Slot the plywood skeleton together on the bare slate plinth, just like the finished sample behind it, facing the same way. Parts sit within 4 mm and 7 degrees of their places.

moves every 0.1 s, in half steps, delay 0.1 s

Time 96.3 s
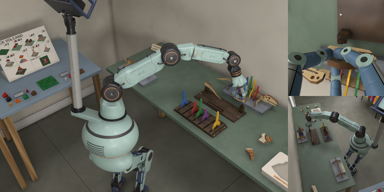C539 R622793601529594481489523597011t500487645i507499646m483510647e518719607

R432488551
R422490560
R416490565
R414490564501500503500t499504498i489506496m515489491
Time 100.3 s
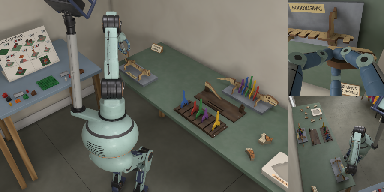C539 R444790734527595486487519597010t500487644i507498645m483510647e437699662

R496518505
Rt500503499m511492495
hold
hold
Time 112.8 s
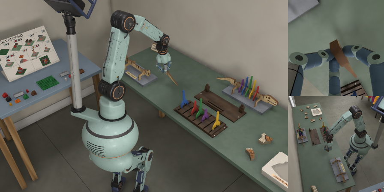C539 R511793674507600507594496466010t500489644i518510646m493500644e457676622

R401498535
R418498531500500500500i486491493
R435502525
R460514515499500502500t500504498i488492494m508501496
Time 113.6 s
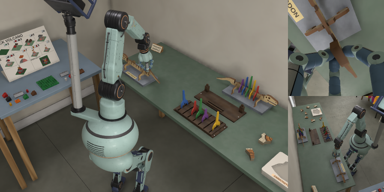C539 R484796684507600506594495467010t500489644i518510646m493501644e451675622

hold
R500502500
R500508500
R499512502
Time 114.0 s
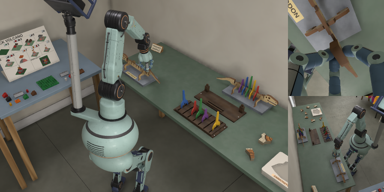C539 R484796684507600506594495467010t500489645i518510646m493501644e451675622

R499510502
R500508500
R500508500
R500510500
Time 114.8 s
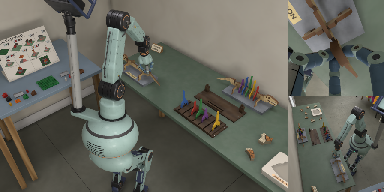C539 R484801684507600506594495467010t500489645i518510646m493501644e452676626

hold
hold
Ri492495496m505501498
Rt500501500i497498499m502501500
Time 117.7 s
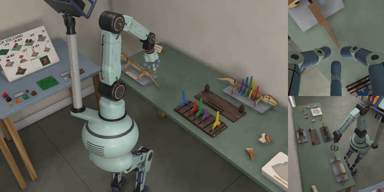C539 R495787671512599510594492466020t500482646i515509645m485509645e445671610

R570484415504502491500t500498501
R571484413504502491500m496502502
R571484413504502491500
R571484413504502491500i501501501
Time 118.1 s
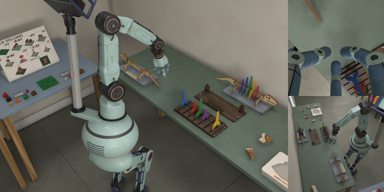C539 R513783650518597514593488464020t500482646i515509646m484509646e441670607

R571484413502502490500
R572484412502502490500
R571486413504502491500
R574484412504502491500
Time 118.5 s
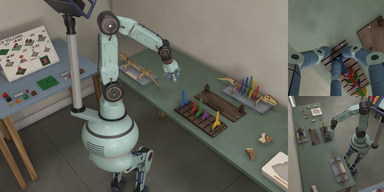C539 R528779632525595517591483463022t500481646i516510647m484509646e442670608

R573486414503502493500
R573484414503502493500
R571484413504502491500
R571484413504504491500
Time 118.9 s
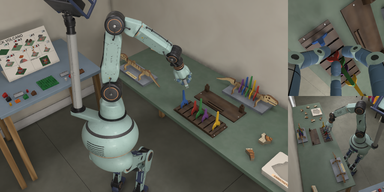C539 R544776613530593520590480461022t500481646i516510647m484509646e452671608

R570484415504504491500
R570486417504502491500
R566492422505502491500
R557500434505502493500
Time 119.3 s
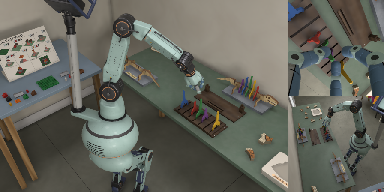C539 R560772595536590523588475458022t500481646i516510647m484509646e464674604

R539520453502502494500
R525542469
R512550485
R504544495
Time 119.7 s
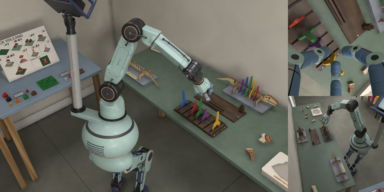C539 R569776584540588525586474457022t500481646i516510647m484509646e475677598

R500526500
hold
hold
hold
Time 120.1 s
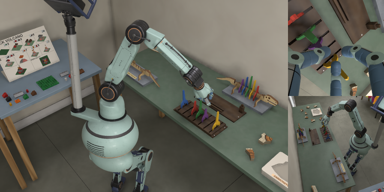C539 R570782583540588525586473457022t500481646i516510647m484509646e478679597

R497514501501500498500
R495526502
R496532500
R498532499
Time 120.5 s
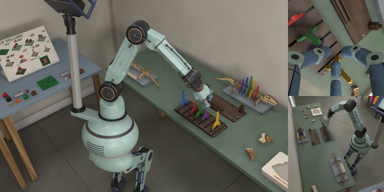C539 R569786583541588525586473457022t500481646i516510647m484509646e479679596

R500534500
R500536500
R500534500
R500532500
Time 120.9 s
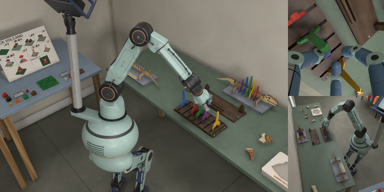C539 R569793583541588525586472457022t500481646i516510647m484509646e483681595

R500532500
R500530500
R500518500
hold
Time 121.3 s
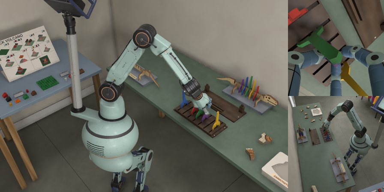C539 R569800583541588525586473457022t500481646i516510647m484509646e487684594

R500500500
hold
Rt500504501m503498500
Rm505497498
Rm506497498
Rt500504501m506497498
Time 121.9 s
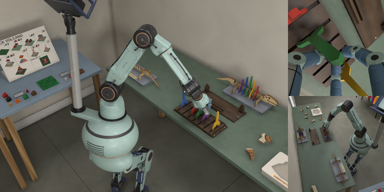C539 R569800583541588525586472457019t500484647i516510647m486508646e487684594

Rt500505500m505497498
Rt500506499m505497498
Rt500506498m505497498
Rt500508497m505497498
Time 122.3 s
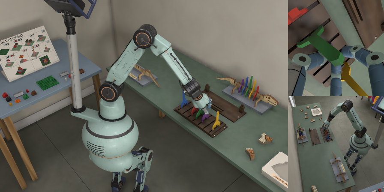C539 R569800583541588525586472457012t500488648i516510647m491505644e487684594

Rt500509497
Rt500509496
Rt500509496
Rt500509495
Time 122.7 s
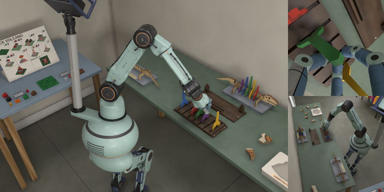C539 R569800583541588525586473457010t500491647i516510647m492507645e487684594

hold
R500498500
R500488500
R500478500
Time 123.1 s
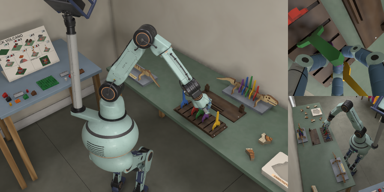C539 R569800583541588525586473457009t500493646i516510647m492509645e487684594

R500472500
R500474500
R500484500
hold
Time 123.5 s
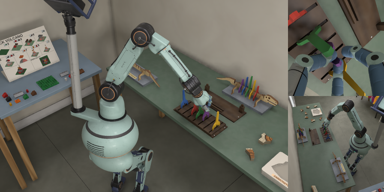C539 R569795583541588525586472457009t500493646i516510647m492509645e484682595

hold
R500482500
R500458500
R498430499
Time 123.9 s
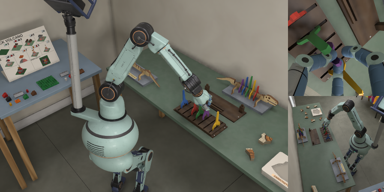C539 R569793583541588525586472457009t500493646i516510647m492509645e483681595

R498412499
R500396500
R499392502
R495398507
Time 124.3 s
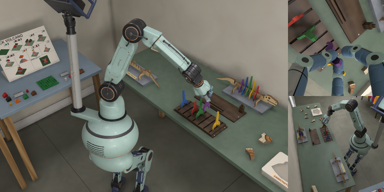C539 R569775583541588525586472457009t500493646i516510647m492509645e473677598

R491410518
R483436539
R476466557
R467496577
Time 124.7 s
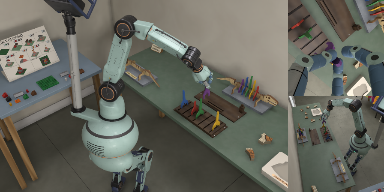C539 R567756587541588525586472457009t500493646i516510647m492509645e464673602

R459516591
R457526597502500501500
R457528597
R457530597
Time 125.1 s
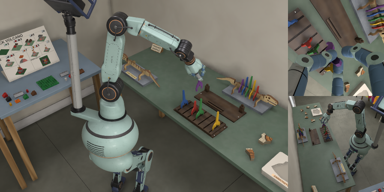C539 R558757606541588525586472457009t500493646i516510647m492509645e453671607

R455530596502500501500
R453528598
R449526596
R445524595502500501500
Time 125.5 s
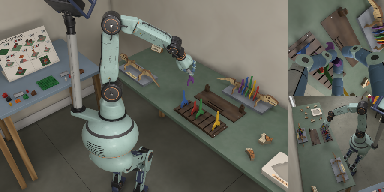C539 R549764627541588525586473456009t500493646i516510647m492509645e445671609

R442522591
R438520590
R433518586
R430516585504500501500
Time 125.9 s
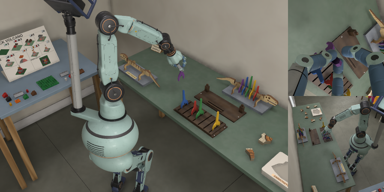C539 R536769647541588525585473456009t500493646i516510647m492509645e439670607

R424514583
R420512581
R420510577
R417506573
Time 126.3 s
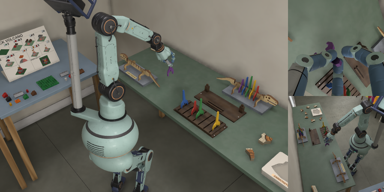C539 R520772665541588525586473456009t500493646i516510647m492509645e438669603

R411506571
R410504569504500501500
R411504567
R409504566
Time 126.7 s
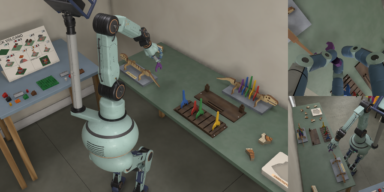C539 R501773681541587526586473456009t500493646i516510647m492509645e440669602

R411504565
R417508561
R426516554
R447532540
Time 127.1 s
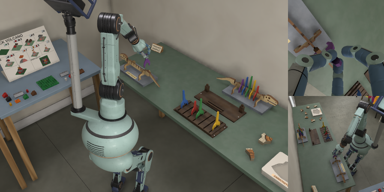C539 R482774695541587526585473456009t500493646i516510647m492509645e443670607

R467550524
R485554511
R496546505
R500526500502500501500
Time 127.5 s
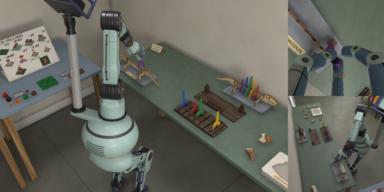C539 R473783701541587526585474455009t500493646i516510647m492509645e444672617

hold
hold
R500500500
hold
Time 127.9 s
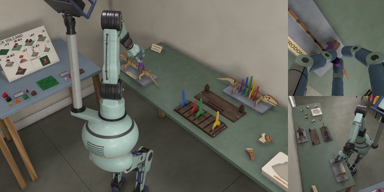C539 R473787701541587527586474455009t500493646i516510647m492509645e445673619

R502504501499500502500
R504508500
R504508500501500503500
R500508500
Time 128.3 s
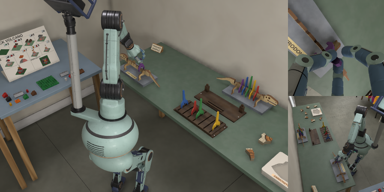C539 R474788701540588527586475455009t500493646i516510647m492509645e445673620

R500508500
R500510500
R500512500
R500516500
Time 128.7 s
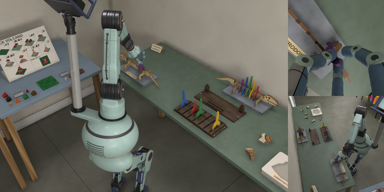C539 R474790701539588527586476455009t500493646i516510647m492509645e445674621

R500518500
R500518500
R500518500
R500518500
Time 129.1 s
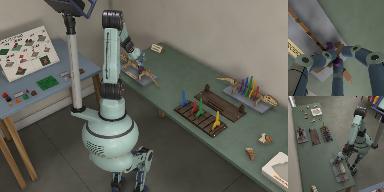C539 R474793701539588527586476455009t500493646i516510647m492509645e445675624

R500514500
R500508500
hold
hold
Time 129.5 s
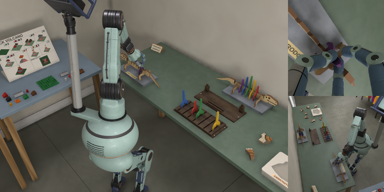C539 R474796701539588527586476455009t500494646i516510647m493510645e446675626

Rt500498501m503495498
Rt500499500m501498499
Ri501501500m499501500
Rt500499499i503502500m497502500
